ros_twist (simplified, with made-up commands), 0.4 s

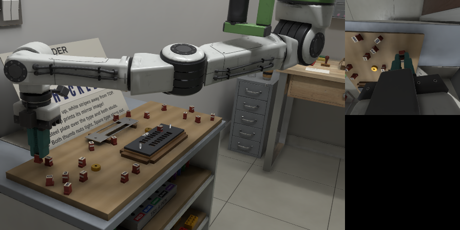R 815 451 73, 0 0 -100, 98 22 0, 13. Base. Camera 184 1010 487, 42 -84 -35, -88 -47 7

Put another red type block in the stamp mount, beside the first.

twist: {linear: {x: -0.063, y: -0.139, z: 0.057}, angular: {x: 0.00, y: 0.00, z: -1.46}}
gripper: {position: 0.000}
cmd_vel: {linear: {x: 0.000, y: 0.000}, angular: {z: 0.000}}
